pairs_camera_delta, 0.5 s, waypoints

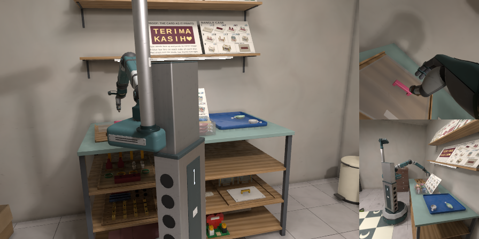R -444 -75 1879, -6 95 31, -31 -31 90, 31, tips 15 24 125, 21 70 126, 4 70 125. Base. Camera 466, -3 -98 -22

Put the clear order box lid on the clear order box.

position x=+4 y=+5 z=+9 rotation rx=-0.6 ry=+0.1 rz=+0.3 grip=+1 thumb thumb_x=+0 thumb_y=+0 thumb_z=+0 index index_x=+0 index_y=-1 index_z=+0 middle middle_x=+0 middle_y=+0 middle_z=+0 | base forward=+9 left=+0 turn_left=-0.4
